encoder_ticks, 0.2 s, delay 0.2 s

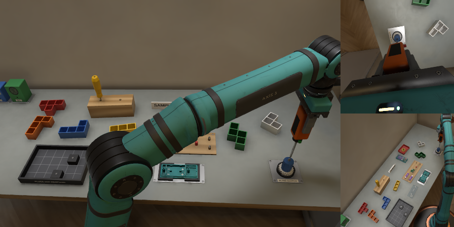R joints -15 13 72 0 95 24, 760 186 239, 0 0 -100, 16 99 0, 42. Base. Camera 308 -332 846, 9 73 -68, 98 -17 -5
1878,2195,2862,2046,3130,2322,42,0,0,2048

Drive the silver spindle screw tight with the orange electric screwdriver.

1878,2193,2882,2046,3113,2323,32,0,0,2048
